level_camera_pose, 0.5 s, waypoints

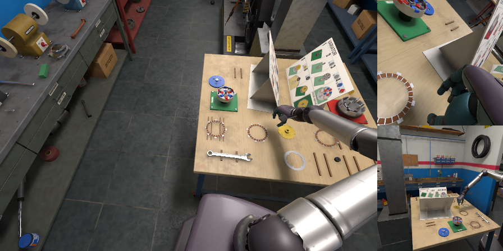R 462 806 534, 0 100 0, -19 0 98, 22, tips 15 21 125, 15 72 126, 6 44 74, -10 40 66, -21 39 60. Base. Camera 907, 0 85 53, 100 0 0
R616702383500600500481500598022t500500500i500500500m500500500r500500500l500500500 B500500500

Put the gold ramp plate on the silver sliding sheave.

R615701383500600500481500598022t500499500 B517470525
